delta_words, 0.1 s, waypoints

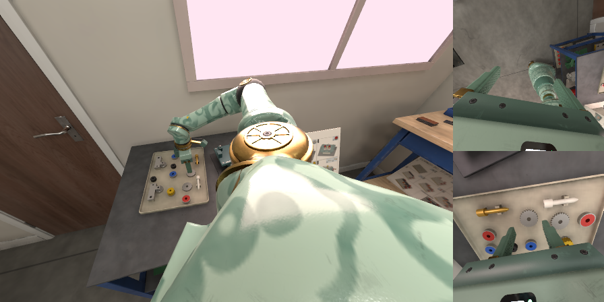R -178 533 483, -1 100 1, 27 1 -96, 55. L -496 174 -293, -1 100 0, 27 0 96, 110. Base. Head -74 42. Camera 599, 0 67 74, 100 0 0

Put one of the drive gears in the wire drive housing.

R right 3 down 39 near 1 ccw 1 L near 1 tipaway 0 B500500500 E502500
